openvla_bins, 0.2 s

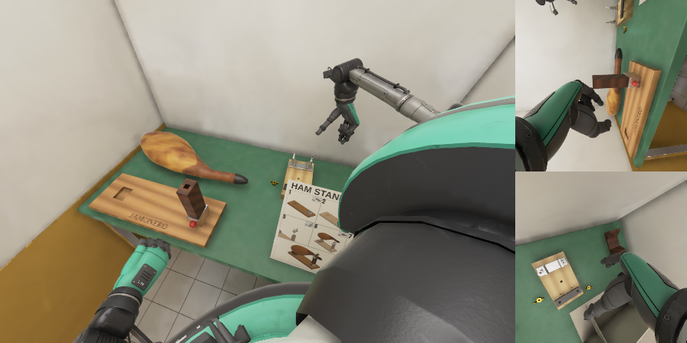R 266 -129 717, -39 77 50, 88 15 45, 96, tips 15 -12 123, 23 106 124, 6 106 125, -10 40 66, -21 39 59. L -272 205 505, -53 -4 85, -63 69 -36, 20, tips 15 -23 124, 15 -71 125, 7 -44 74, -10 -40 66, -22 -39 59. Base. Head -36 48. Camera 724, 0 -67 -74

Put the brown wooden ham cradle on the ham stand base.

156 141 141 130 157 126 255 128 128 128 128 128 128 128 128 128 128 128 128 128 128 128 128 128 128 128 128 128 53 128 128 128 128 128 128 128 128 128 128 128 128 128 128 128 128 128 128 128 128
